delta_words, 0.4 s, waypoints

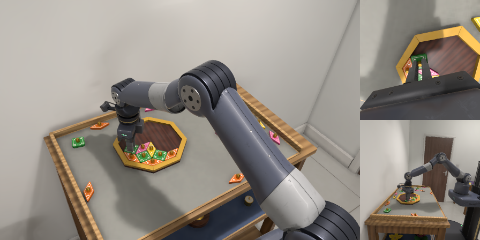R -130 794 738, 0 100 0, 14 0 99, 12. Base. Camera 831, 3 67 74, 100 -4 0

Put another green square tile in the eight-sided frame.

R right 0 open 15 B500500500
